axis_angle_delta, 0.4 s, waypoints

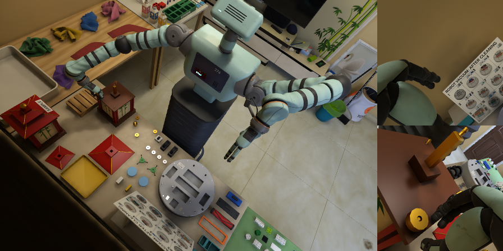R 370 -473 193, 1 1 -100, -31 95 1, 25, tips 13 22 104, 19 60 105, 5 59 105. L 365 293 641, 1 0 -100, -100 -1 -1, 81, tips 13 10 103, 18 -89 104, 3 -90 105. Base. Camera 816 235 1320, -51 -15 -85, -59 77 22

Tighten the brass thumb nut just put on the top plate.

right position: 0.1 0.0 -0.1; rotation: -0.81 0.57 -0.17 0.4; gripper: 3.3; thumb: 0.0 -0.6 0.1; index: 0.1 0.3 0.0; middle: 0.0 0.3 0.0
left position: 0.1 -0.1 0.0
base: 0.0 0.0 0.0
